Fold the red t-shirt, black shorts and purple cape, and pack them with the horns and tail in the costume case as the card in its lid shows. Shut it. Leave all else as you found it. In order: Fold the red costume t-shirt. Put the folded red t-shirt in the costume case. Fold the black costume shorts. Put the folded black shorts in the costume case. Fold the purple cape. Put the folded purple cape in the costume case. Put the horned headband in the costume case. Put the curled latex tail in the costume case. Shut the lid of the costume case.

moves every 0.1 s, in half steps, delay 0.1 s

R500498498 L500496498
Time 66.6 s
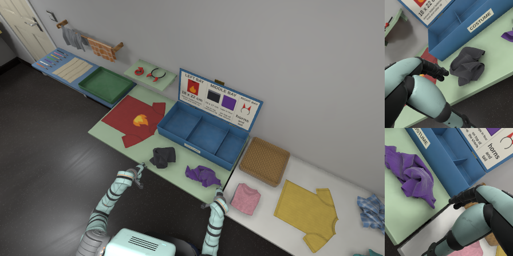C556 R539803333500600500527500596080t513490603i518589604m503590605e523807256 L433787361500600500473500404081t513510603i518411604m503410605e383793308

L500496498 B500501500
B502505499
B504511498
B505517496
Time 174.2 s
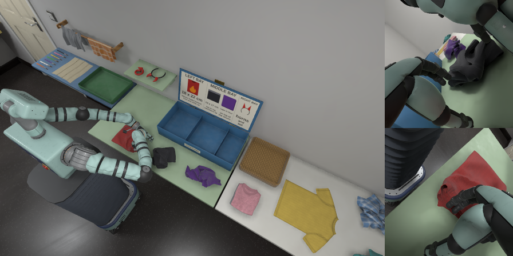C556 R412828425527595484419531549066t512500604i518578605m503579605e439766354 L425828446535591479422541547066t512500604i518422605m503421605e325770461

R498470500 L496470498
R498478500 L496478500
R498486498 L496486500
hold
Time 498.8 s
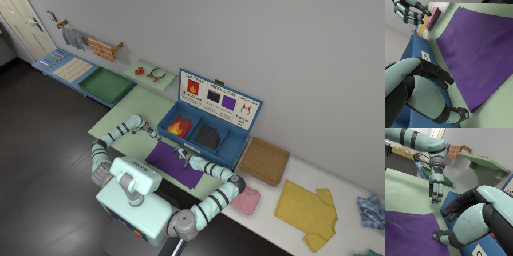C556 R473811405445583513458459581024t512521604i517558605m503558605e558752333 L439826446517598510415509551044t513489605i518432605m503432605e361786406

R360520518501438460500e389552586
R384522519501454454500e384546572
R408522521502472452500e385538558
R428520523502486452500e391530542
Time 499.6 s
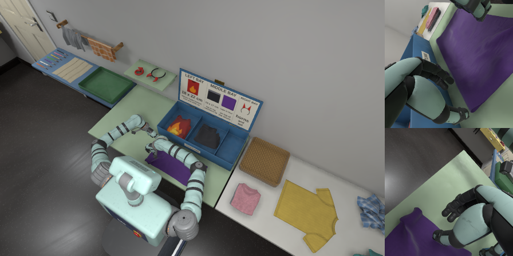C556 R435821414502600494413504550024t512521604i517558605m503558605e512767359 L439826446517598510415509551044t513489605i518432605m503432605e361785406

R494498502e480504502
R500498498502502498500e492502501
Re496502502
R500496496
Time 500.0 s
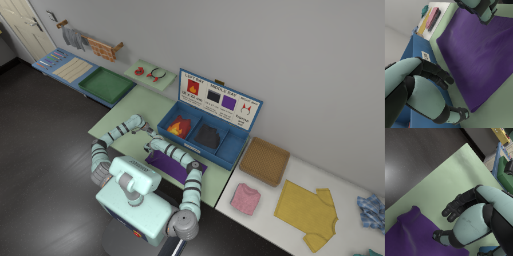C556 R433821415507600495415509552024t512521604i517558605m503558605e507768360 L439826446517598510415509551044t513489605i518432605m503432605e361786406

hold
hold
hold
R502496494
hold
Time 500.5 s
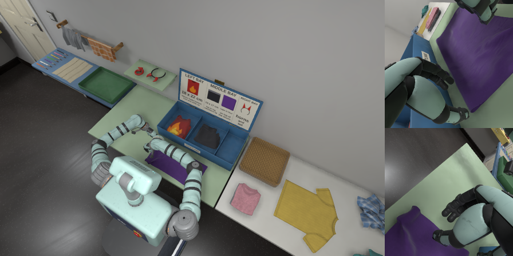C556 R433821415507600496415509552024t512521604i517558605m503558605e507768360 L439826446517598510415509551044t513489605i518432605m503432605e361786406

R502498496
hold
hold
R494504502t500497500i500502500m500502500 L502502496500500502500
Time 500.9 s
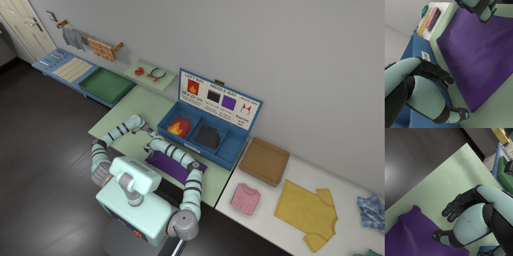C556 R434821415507600495415509552024t512521604i517558605m503558605e508768360 L439826446517598510415509551044t513489605i518432605m503432605e361786406

R488512505i500503500m500503500e480500502 L504508496500500504500
R483518509502498502500t500494500i500506500m500506500e471496506 L506512496500502506500
R481524515t500497500i500503500m500502500e466498503 L508516497500502506500
R481526513502500502500t500494500i500505500m500505500e464500503 L508518497500500506500
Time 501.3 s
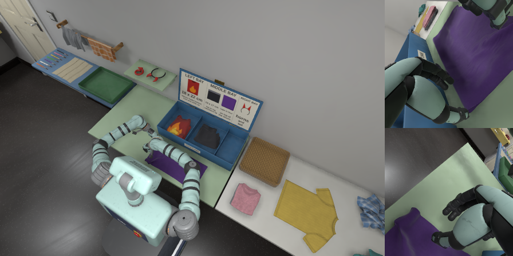C556 R431825417506600496414508551032t512517604i517562605m503562605e504768361 L440829446514599509415507552044t513489605i518432605m503432605e362786407

R483528509502500504500t501498500i500502500m500502500e468500502 L506518498
R490526505t501496500i500504500m500504500e474500500 L504518496498500504500
R494524502504500502500i500502500m500502500e478504498 L504518496498500504500
R494524500t500497500i500502500m500502500e480512497 L504516498500500504500
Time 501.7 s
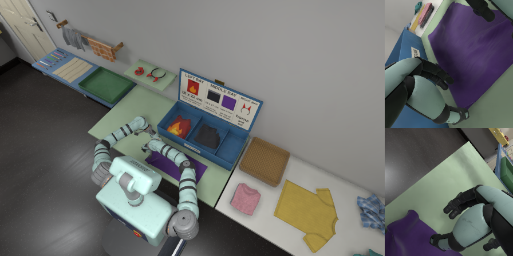C556 R427832419504600497414505551041t513513604i518566605m503566605e497768361 L441835446510599508415505552044t513489605i518432605m503432605e366788407

R496524500 L502516498500500504500
R498524500 L502518496498500504500
R498522498502500502500i500501500m500501500 L502514496
R498516498 L502510498
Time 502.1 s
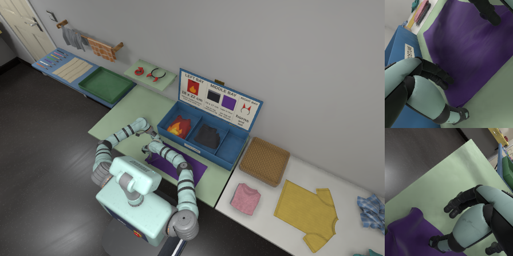C556 R426838420504600498414504551043t513511604i518567605m503567605e494771360 L441839445508600506415503552044t513489605i518432605m503432605e367789407

R500510496 L500506498500500502500
R500504496 L500502498
hold
hold
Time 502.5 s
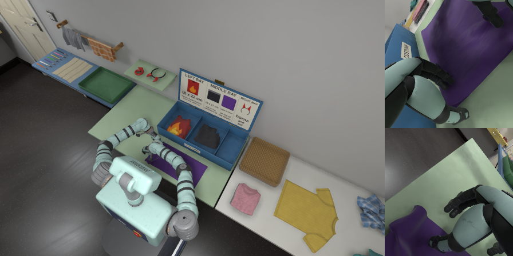C556 R426841420503600498414504551044t513511604i518567605m503568605e493774359 L441841446507600506415503552044t513489605i518432605m503432605e368790407

hold
L500496496
R502496496
R502500496 L500500498
R500504496 L500502498
R500506496 L500502496
R502506496 L500502496
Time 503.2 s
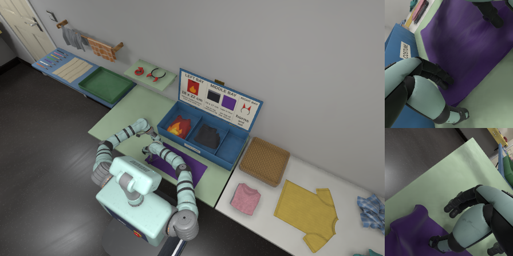C556 R426842420503600498414504551044t513511604i518567605m503568605e492774359 L441841445507600506415503552044t513489605i518432605m503432605e369791407

R500506496 L502500498
R500506496 L502500498
hold
hold
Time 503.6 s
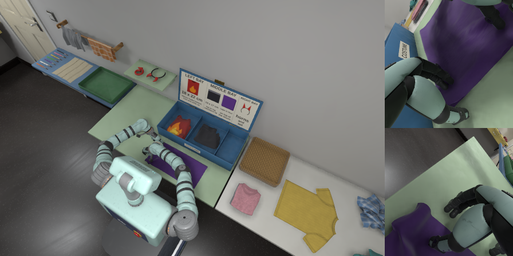C556 R426843420503600498414503551044t513511604i518567605m503567605e491776358 L442842445507600506415503552044t513489605i518432605m503432605e369791407

hold
Rt500501500i500499500m500499500 Lt500499500i500501500m500501500
R502500496 L500498498
Rt500502500 L502500496t500498500
R504500494t500510499i500494500m500497500 Lt500491499i500505499m500503499
R506500494t501518497i500489499m500494499 L502498496t500496500i500504500m500504500
R506500494t502527493i500481497m500490498 L504496496t501491499i499506500m500504500
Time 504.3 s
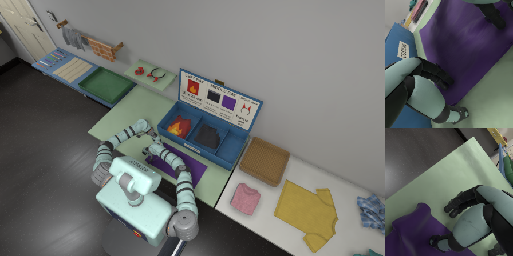C556 R426843420503600498414503551036t513517604i518565605m503566605e492776358 L442843445507600506415503552036t513484604i518436605m503434605e369792407

R506500494i500483496m500490498 L504496496t500500501i500501500m500501500
R504500494t501513496i500489497m500492499 L504498494t500498500i500502500m500501500
R504498494t498484505i500508503m500501502 Lt500491498i500507499m500505499
R504498494 L502496496t500499500i500503500m500505500
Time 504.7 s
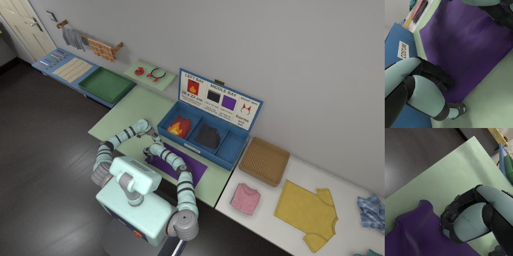C556 R427844420503600498414503551001t515539598i518548602m503556603e493776358 L443843445507600506415503552031t513481605i518438605m503437605e370792407

R504500494t499486505i500508503m500502503 L504496496t500493499i500503500m500502500
R504504494t500495502i500506502 L504498496t500502501i500500501m500501501
R504504494t500500501i500504501m500501500 L502500496t500501500i500501500m500502500
R504504494t501508499i500498500m500498500 L502500496t501490497i500507498m500505498
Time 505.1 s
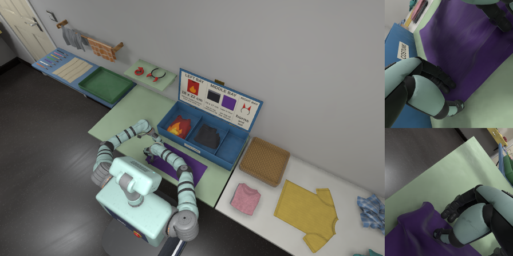C556 R428843419502600498414503551020t513523604i517554605m503557605e494776358 L443843444507600506415503552022t513476604i518443605m503441605e370792407

R504502494t501515495i500492498m500495498 L504500496t502477492i499515495m500509497
R504502494t502523491i500487495m500492497 L504500496t503471487i499518493m500510496
R504502494t503525488i499484494m500490497 Lt502479490m501508498
R504498494 L502498496i500512496m501506499
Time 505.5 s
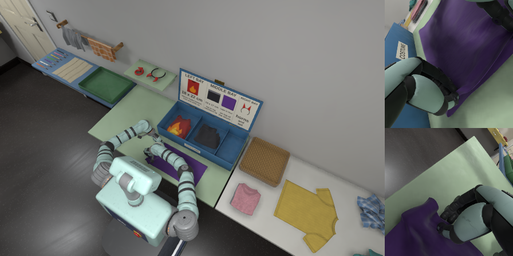C556 R428844419503600498414503551002t513536601i518547603m503553603e495776358 L444844444507600506415503552000t514463600i517452602m503449603e370792406

R504498494t503518491i499487495 L504498494i500513495
R504500494t504519490i500485494m501496499 Lt502482491i500515495m500505499
R506502494t504520489i501484493 L504500496t502481490m500505498
Rt504520489i501483493m500495498 Li500516494m500505498
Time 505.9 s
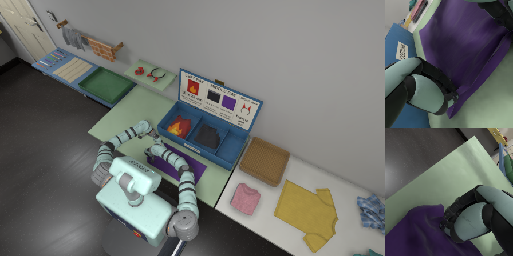C556 R429844418503600498414503551000t512538601i516549603m504547603e496776358 L444844444507600506415503552000t514462601i517452603m504453603e371792406

R504502494m500495498 L502500496t503480489i499517493m500505498
Rt503519490i494487495m500494498 L502502496
R502502496 Lt502482490
Rt505519490i496486494 L500500498i493511495m500505499
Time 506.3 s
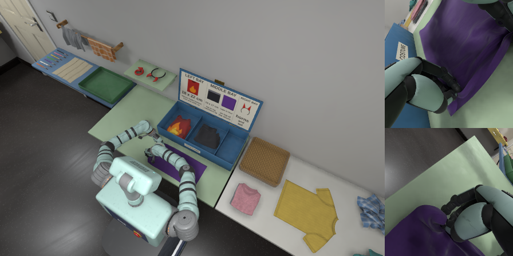C556 R430844418503600498414503551000t512540600i520544603m503548603e497776358 L445844443507600506415503552000t514458599i523457603m504455602e371793406

Ri501485493m501492497 Lt503483491m500506498
Rt507520489i500484492m501491496 Li495512494
Li500515492
Li499515492m501506497
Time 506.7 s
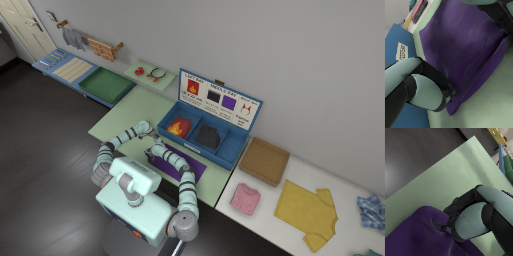C556 R430844418503600498414503551000t509540600i518544604m504549604e497776358 L445844443507600506415503552000t512453598i519459603m503455603e371793406

Li497510495m501506497
Lt500512507i499495504m500501502
Li500495504
Lt501510507i500497503m500502502
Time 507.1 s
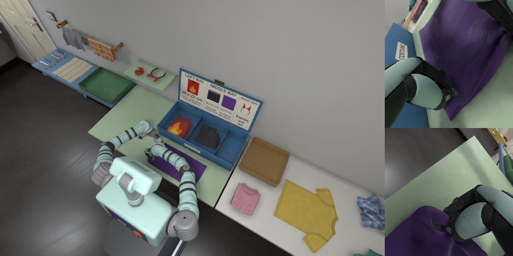C556 R430844418503600498414503551000t510540600i518544604m504549604e497776359 L445844443507600506415503552000t512452598i518461602m504456604e371793406

Lt501508505i500500501m500504500
Lt501506504i500501500m500505500
R500498498 L500498498t501505503i500502500m500505500
hold
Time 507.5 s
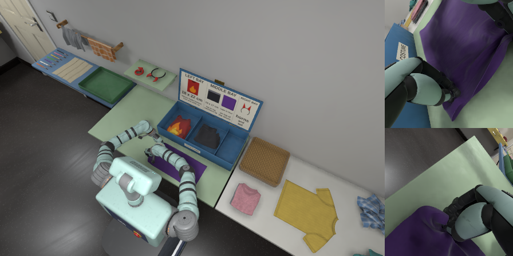C556 R430844418503600498414503551000t510540600i518544604m504549604e497776358 L445843443507600506415503552000t511455602i518459605m503458606e371792407

Lt501504502i499504499
Lt502494498i498509497m501506497
Lt504482491i497517492m502510494
Lt506473484i496523488m502513492
hold
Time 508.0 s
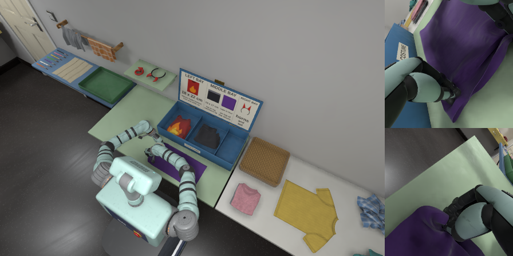C556 R430844418503600498414503551000t510540600i518544604m504549604e497776359 L445843443507600506415503552000t511455603i518459605m502461606e371792407

L500498498t506475485
hold
Lm501511493
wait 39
L500492498
L500484500498500500500t505480488i497517491m501510494
